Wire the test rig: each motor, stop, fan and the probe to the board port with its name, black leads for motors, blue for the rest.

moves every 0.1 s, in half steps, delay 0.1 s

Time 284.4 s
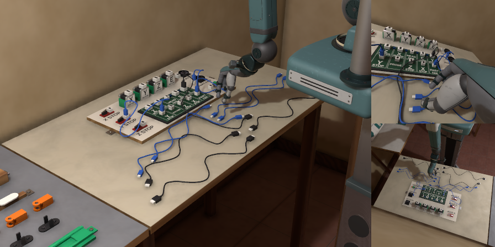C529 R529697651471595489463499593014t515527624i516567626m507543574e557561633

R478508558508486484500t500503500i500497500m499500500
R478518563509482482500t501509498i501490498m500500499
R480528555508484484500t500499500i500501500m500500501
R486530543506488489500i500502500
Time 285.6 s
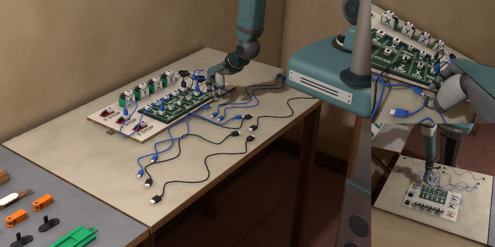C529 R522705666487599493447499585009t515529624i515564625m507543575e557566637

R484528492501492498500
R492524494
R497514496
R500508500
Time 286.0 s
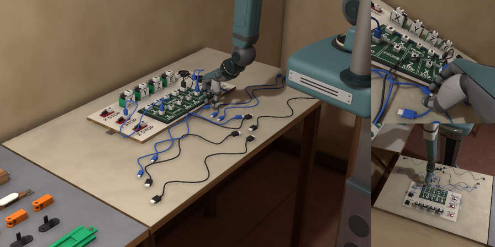C529 R520710665489599493443499582009t515529624i515564625m507543575e554571637

R500506500
R504504497
R506502492
R509502487500498500500
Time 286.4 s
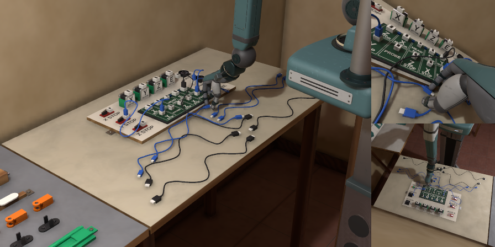C529 R520711664489599494444499583009t515529624i515564626m507543575e554572637

R510504485
R510504485
R509504487
R507504490
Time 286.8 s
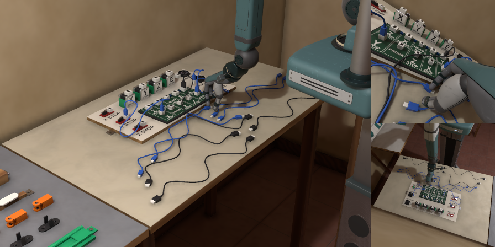C529 R522710662489599494443498582010t515529624i515565626m507543575e554572637

hold
R502496496
R502488501i500499500
R508482511500502500500
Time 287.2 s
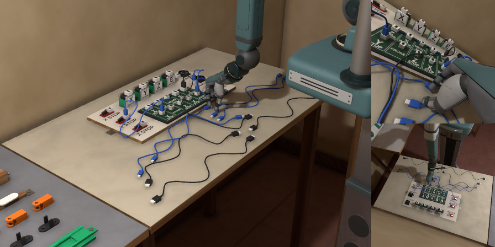C529 R522710661489599494443499582009t515529624i515564625m507543575e554571636

R513482518500504500500
R509488516500504500500
hold
hold
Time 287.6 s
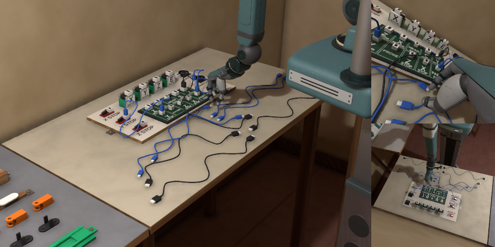C529 R524707664489599494445499583009t515529624i515564626m507543575e556568637

hold
R491498491502492496500
R478496482503484495500
R463492471506476492500
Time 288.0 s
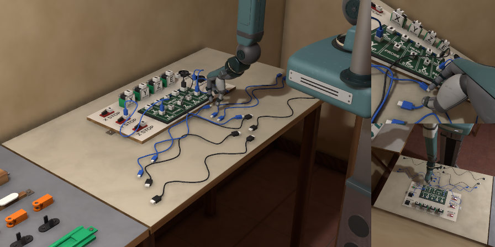C529 R523707663490599495442499581009t515529624i515564626m507543575e556568637

R455490465506472492500
R453492461509470491500
R456498463508472493500
R469510470506480494500
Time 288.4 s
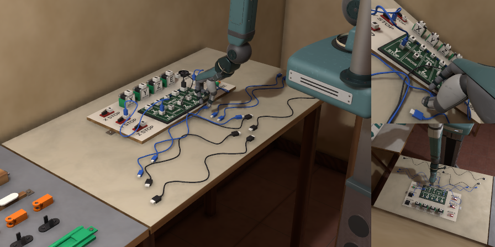C529 R515705656497600499427499568009t515529624i515564626m507543575e551566631

R481522481502490496500
R491526491500496500500
R497524496
R501518498
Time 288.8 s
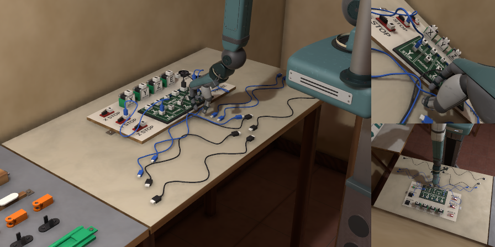C529 R511710653499600500422499563009t515529624i515564626m507543575e548570629

R504514500
R509508505500502500500
R514506512500504500500
R519502519500506500500
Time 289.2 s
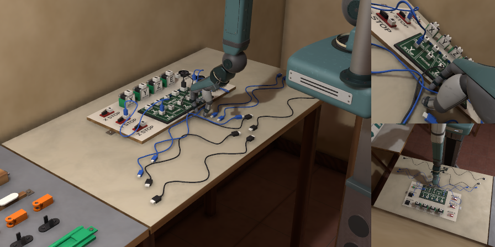C529 R512712653499600500423499564009t515529624i515564626m507543575e547572630

R521500525500508500500
R523500526500508500500i500501500
R521500525500508500500
R518500521500506500500
